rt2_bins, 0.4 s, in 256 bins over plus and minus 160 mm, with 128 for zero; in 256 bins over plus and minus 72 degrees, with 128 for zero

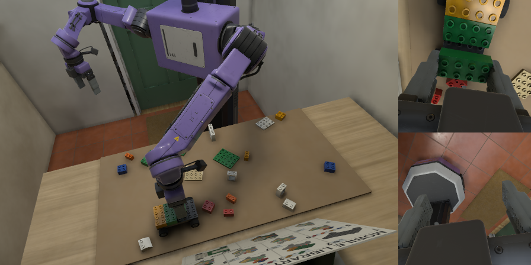R 400 -330 179, 0 0 -100, 0 -100 0, 94. L 613 296 93, -1 0 -100, -67 -75 0, 62. Base. Camera 845 597 754, -55 -44 -71, -54 83 -10

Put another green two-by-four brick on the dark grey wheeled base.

0 128 128 128 128 128 128 0 129 128 123 128 128 128 112 128 128 128
